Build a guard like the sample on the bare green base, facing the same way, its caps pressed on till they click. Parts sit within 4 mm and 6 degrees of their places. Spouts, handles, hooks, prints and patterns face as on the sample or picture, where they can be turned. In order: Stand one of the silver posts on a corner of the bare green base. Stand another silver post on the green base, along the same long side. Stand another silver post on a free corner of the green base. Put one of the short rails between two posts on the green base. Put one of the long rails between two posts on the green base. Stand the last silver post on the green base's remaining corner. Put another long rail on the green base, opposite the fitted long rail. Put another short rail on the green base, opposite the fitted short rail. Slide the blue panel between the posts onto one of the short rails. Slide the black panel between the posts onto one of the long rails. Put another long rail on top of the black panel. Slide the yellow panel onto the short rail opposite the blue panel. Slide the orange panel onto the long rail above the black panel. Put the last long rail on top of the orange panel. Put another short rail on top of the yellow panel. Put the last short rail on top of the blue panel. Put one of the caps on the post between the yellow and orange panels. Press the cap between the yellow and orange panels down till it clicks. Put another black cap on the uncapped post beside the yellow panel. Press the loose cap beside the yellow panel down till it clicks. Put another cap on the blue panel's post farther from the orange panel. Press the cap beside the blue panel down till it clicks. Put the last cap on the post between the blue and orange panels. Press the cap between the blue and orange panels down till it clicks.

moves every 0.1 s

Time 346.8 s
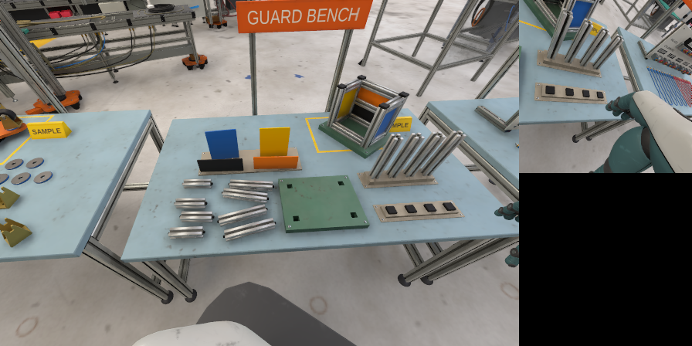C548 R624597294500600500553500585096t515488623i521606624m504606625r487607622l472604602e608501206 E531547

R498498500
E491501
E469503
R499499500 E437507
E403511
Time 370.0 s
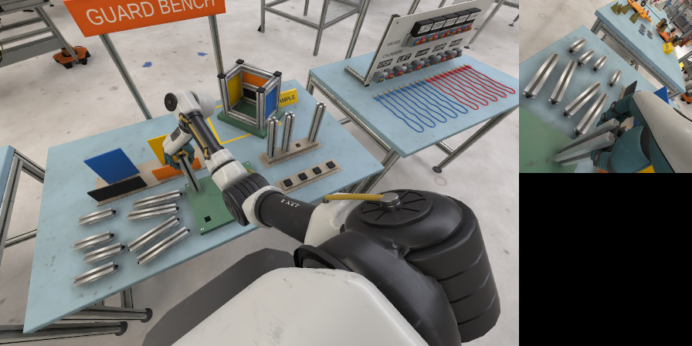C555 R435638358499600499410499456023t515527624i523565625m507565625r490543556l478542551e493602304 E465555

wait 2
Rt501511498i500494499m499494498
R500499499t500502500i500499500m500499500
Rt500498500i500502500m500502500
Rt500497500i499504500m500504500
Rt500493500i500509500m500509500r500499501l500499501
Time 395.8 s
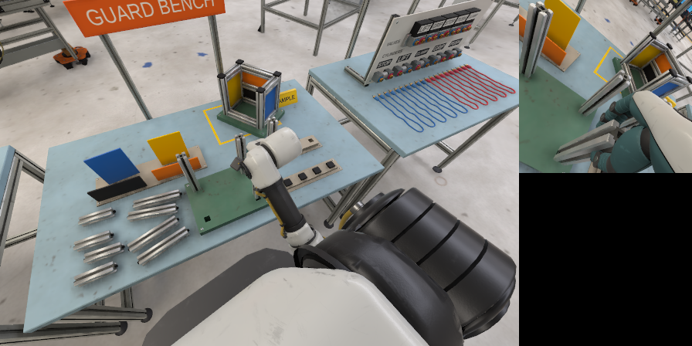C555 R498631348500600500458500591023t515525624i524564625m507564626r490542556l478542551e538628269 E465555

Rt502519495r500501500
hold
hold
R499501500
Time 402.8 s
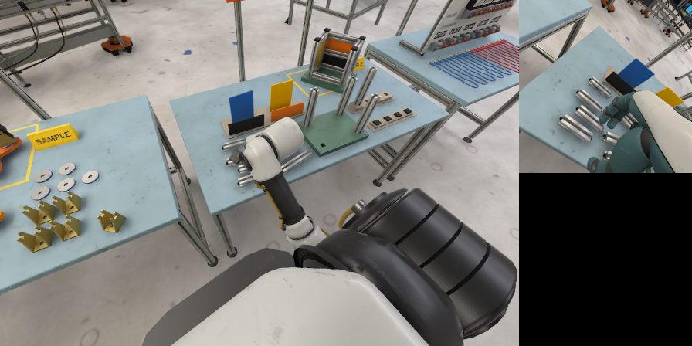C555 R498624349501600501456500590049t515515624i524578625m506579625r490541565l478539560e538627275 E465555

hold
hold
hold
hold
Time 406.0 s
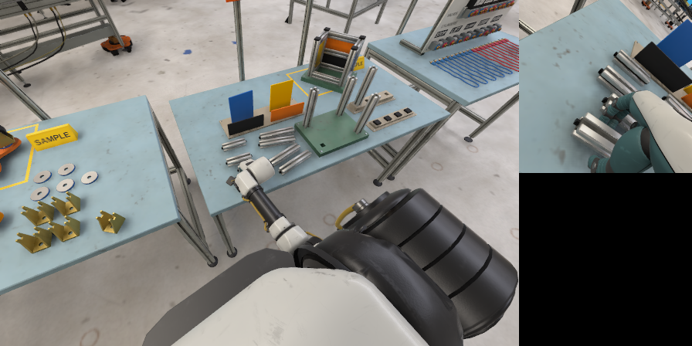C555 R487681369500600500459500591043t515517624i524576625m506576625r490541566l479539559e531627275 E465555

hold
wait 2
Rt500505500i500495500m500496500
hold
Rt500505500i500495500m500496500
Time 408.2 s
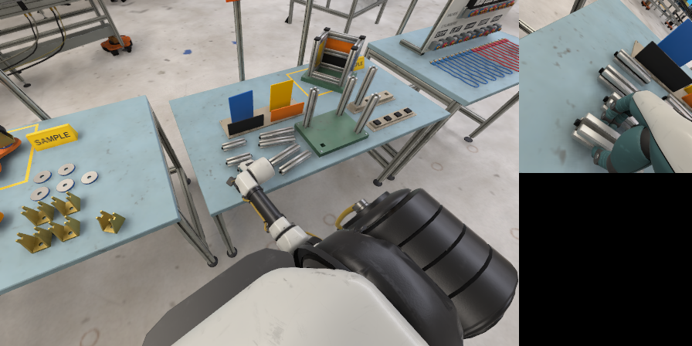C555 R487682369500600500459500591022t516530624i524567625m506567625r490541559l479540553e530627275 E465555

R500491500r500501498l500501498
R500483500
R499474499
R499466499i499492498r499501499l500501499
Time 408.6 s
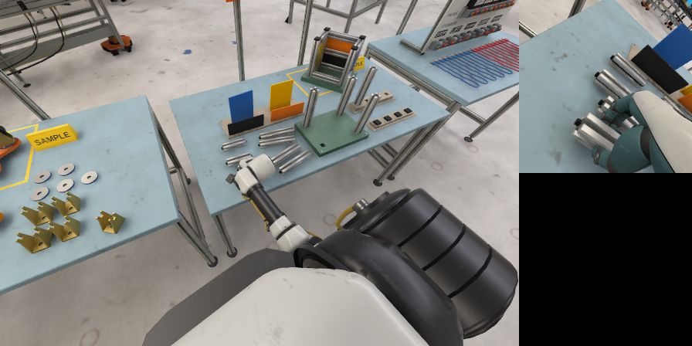C555 R488676369500600500459500591022t516530624i524567625m506567625r490542557l479541551e531627274 E465555

R499463499
R500467499
R500476499
R500486499
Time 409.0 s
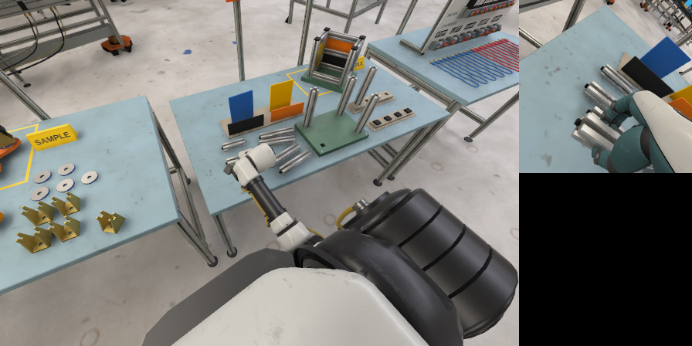C555 R488664369500600500459500591022t516530624i524567625m506567625r490543556l478541551e532627276 E465555

R499493500
hold
hold
hold
hold
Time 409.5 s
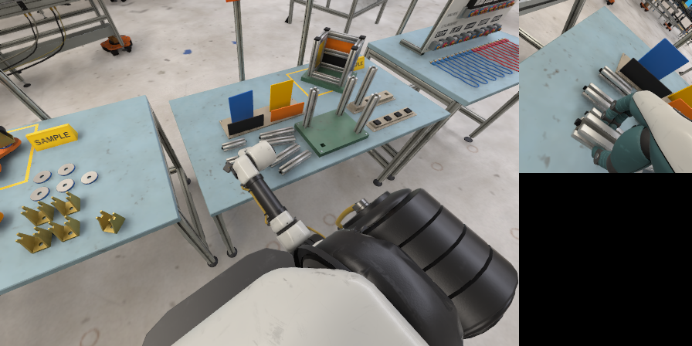C555 R488663369500600500459500591022t516530624i524567625m506567625r490543556l478541551e531627276 E465555

B501495500
B503486500
B506476501
Rt500514496 B508466501
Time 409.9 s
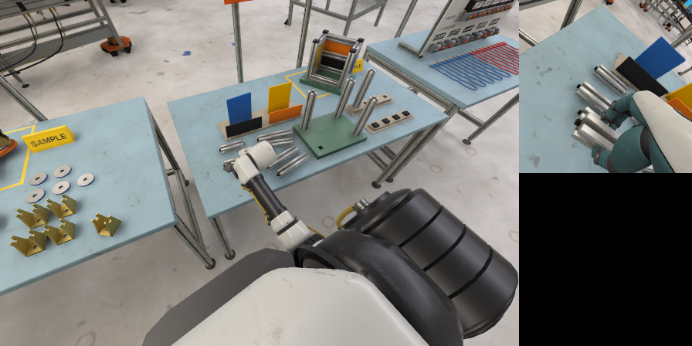C555 R488663370501600501459500591022t516530624i524567625m506567625r490543556l478541551e533627278 E465555

B510458501
B512450501
B513445501
B514442501
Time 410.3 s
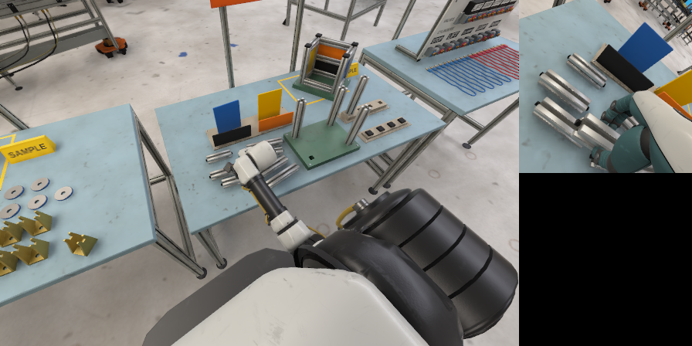C555 R488663369500600500459500591022t515530624i523567625m506567625r490543556l478541551e530627274 E465555

B514440501
R498497498500500500500 B515438501
B514439501
B514442501
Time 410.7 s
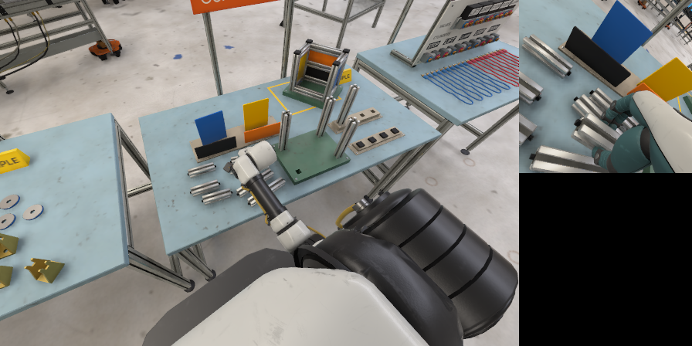C555 R488663369500600500459500591022t515530624i523567625m506567625r490543556l478541551e529627274 E465555

B513447501
B511454501
B509462501
B507470501
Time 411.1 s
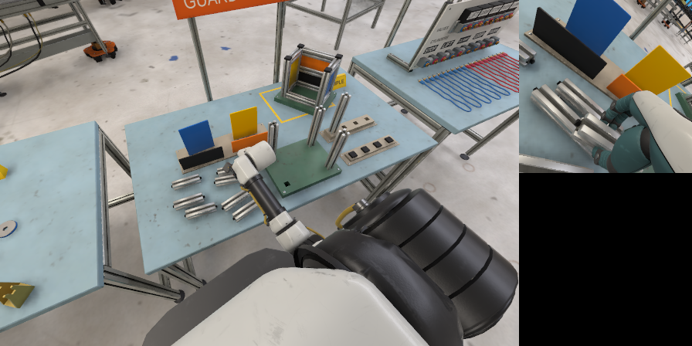C555 R487663368500600500459500591022t515530624i523567625m506567625r490543556l478541551e529627273 E465555

B505480501
B502490500
hold
hold
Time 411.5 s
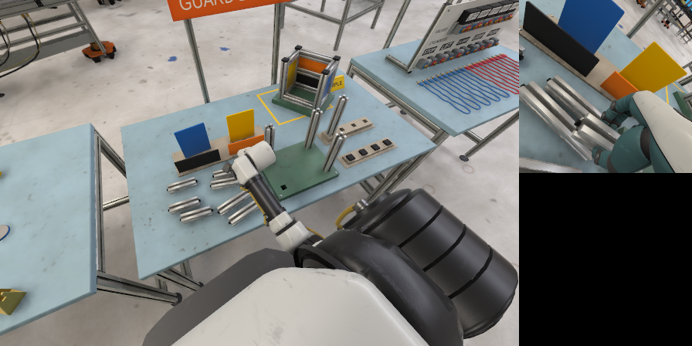C555 R487663368500600500459500591022t515530624i523567625m506567625r490543556l478541551e530627275 E465555

hold
hold
hold
hold
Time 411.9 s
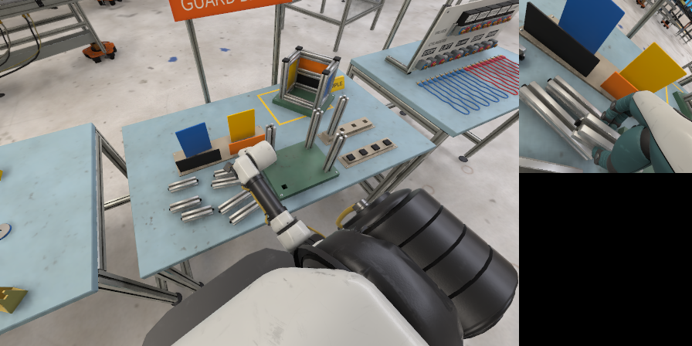C555 R488663369500600500459500591022t515530624i523567625m506567625r490543556l478541551e532627276 E465555

hold
hold
R502496499500502500500
R507493500500504500500
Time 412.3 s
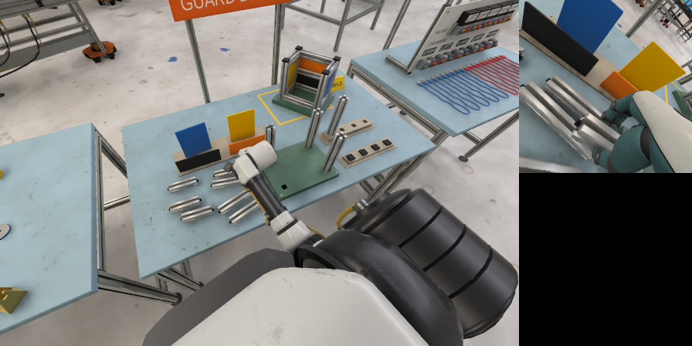C555 R488663369500600500461500592022t515530624i523567625m506567625r490543556l478541551e532627276 E465555

R515490501500507499500
R521486502501511499500
R528482503501515499500
R532479503500517499500
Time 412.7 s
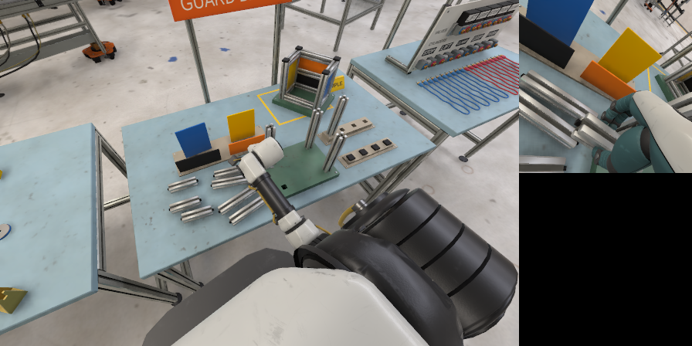C555 R498657370501600500477500597022t515530624i523567625m506567625r490543556l478541551e537627276 E465555

R535477504500518499500
R535477506500519499500
R535477508500520498500
R533477510500520498500
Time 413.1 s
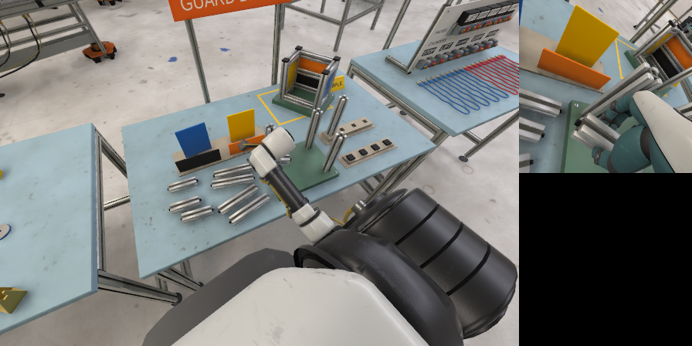C555 R512649373502600500504500600022t515530624i523567625m506567625r490543556l478541551e546625280 E465555

R532477512501519498500
R532477514501519499500
R530477515500519499500
R530477517500519499500
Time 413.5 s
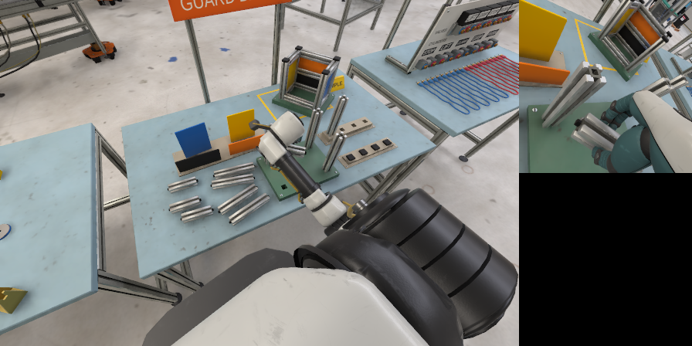C555 R525640379503600500531500595022t515530624i523567625m506567625r490543556l478541551e554620289 E465555

R529477517500519498500
R530477518500519498500
R529477517500519499500
R530477517500519499500
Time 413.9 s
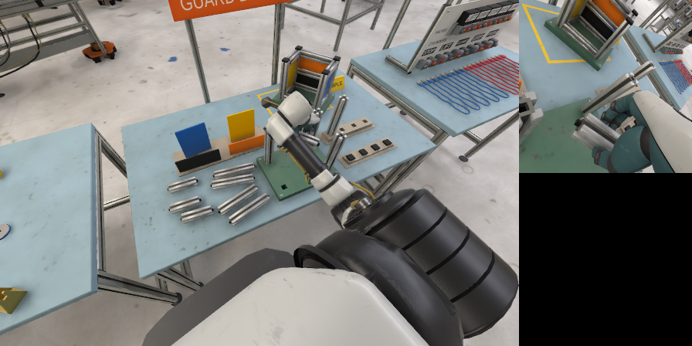C555 R538632386504600499555499584022t515530624i523567625m506567625r490543556l478541551e558614299 E465555

R530477518500519498500
R530477518500519498500
R529477517501519499500
R530476517501519499500
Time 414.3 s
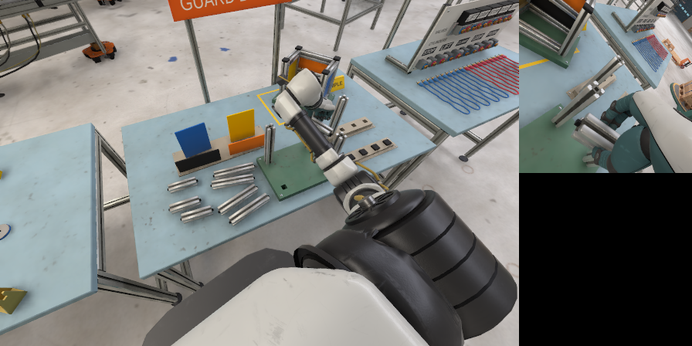C555 R550624394504600498575498566022t515530624i523567625m506567625r490543556l478541551e560607308 E465555

R529477516500519498500
R526479515500517498500
R521482512500514499500
R517486509501511499500
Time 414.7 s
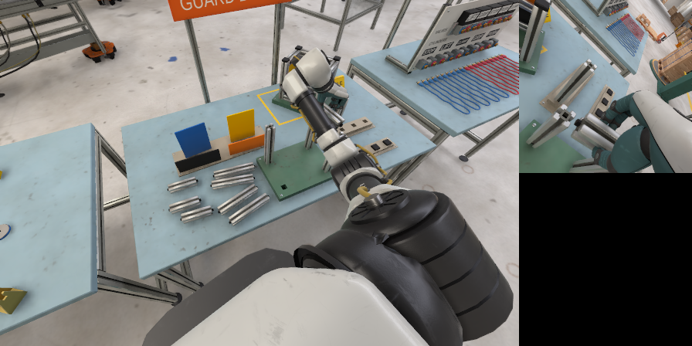C555 R561617400505600496588497547022t515530624i523567625m506567625r490543556l478541551e557600317 E465555

R510496505501507499500
R505505502
R502510500500501500500i499492498m500490496
R500509498
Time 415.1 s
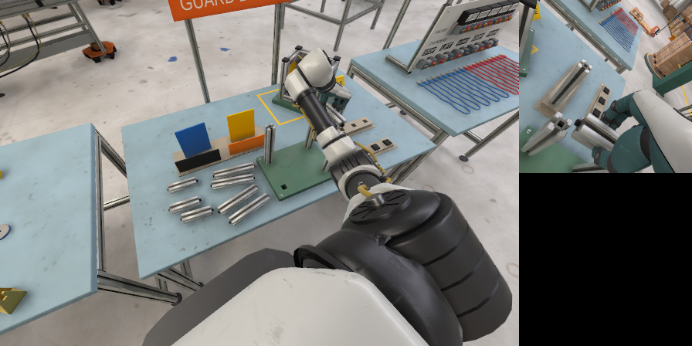C555 R563619401505600497590497543022t515530624i523567625m506567625r490543556l478541551e556599318 E465555

R499505498
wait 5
R500497498
hold
hold
R500497498
hold
